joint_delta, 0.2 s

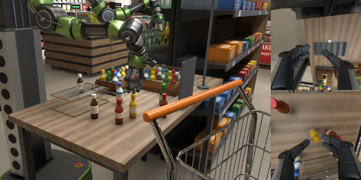R joints -3 31 61 29 -84 103, 657 -158 966, -3 -17 -98, -19 -97 18, 32, tips 0 -25 145, 12 24 147, -12 24 147. L joints 48 30 84 29 -101 121, 482 618 1101, -15 5 -99, 93 -34 -16, 32, tips 0 26 145, 12 -24 147, -12 -24 147. Torso joints 788. Base. Camera 1004 -1033 1283, -35 88 -32, 93 37 3

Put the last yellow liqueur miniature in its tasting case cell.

R499499498500503499494t500504500i500496500m500496500 L500500500500500500501t500500500i500499500m500500500 B500500500
